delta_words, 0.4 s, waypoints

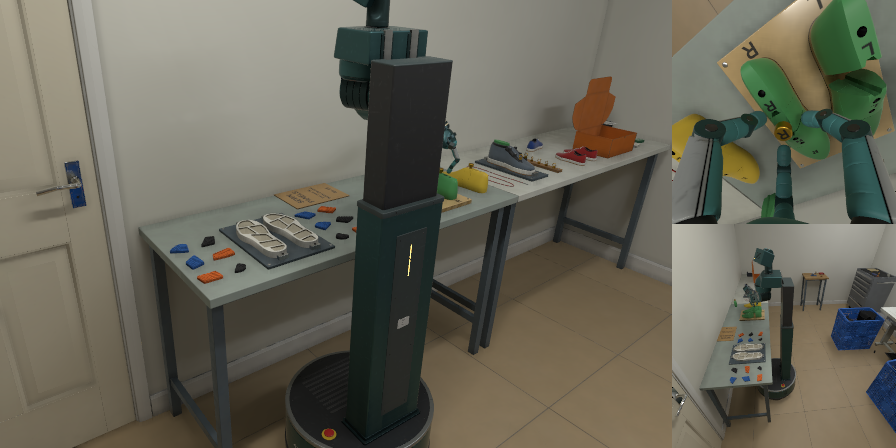R 437 656 1992, 1 100 0, -92 1 40, 48, tips 0 -32 152, 28 16 152, -28 16 153. Base. Camera 776, 1 42 91, 100 -3 0

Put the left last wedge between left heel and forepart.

R left 4 up 24 away 1 tipaway 5 tipright 4 open 1t500501500i500500500m499500500 B500500501
